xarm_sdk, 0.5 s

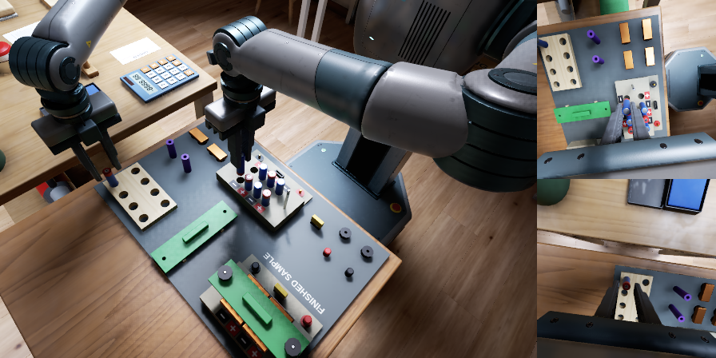R 767 -244 82, 0 0 -100, -100 -4 0, 34. L 546 -58 124, 1 1 -100, -100 -3 -1, 17. Camera 825 264 662, -44 -37 -82, -73 68 8
right.set_servo_cartesian([766.8, -243.7, 81.9, 179.8, 0.2, -87.9])
right.set_gripper_position(225)
left.set_servo_cartesian([545.8, -58.5, 123.7, -179.7, 0.3, -88.2])
left.set_gripper_position(112)

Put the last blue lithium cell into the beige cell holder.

right.set_servo_cartesian([767.3, -243.2, 65.0, 179.8, 0.2, -87.9])
left.set_servo_cartesian([545.8, -58.2, 90.2, -179.6, 0.3, -88.2])
left.set_gripper_position(0)
